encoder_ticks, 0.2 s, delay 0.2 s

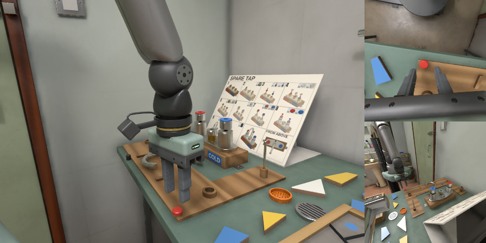R joints 27 20 7 136 -5 24 -2, 368 -121 59, 0 1 -100, 24 97 1, 35. Torso joints 462. Base. Camera 76 -345 285, 80 56 -23, 56 -82 -4
2350,2279,2123,3591,1994,2323,2024,35,462,0,0,2048

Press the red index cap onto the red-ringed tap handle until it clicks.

2347,2294,2117,3595,1988,2305,2028,35,462,0,0,2048
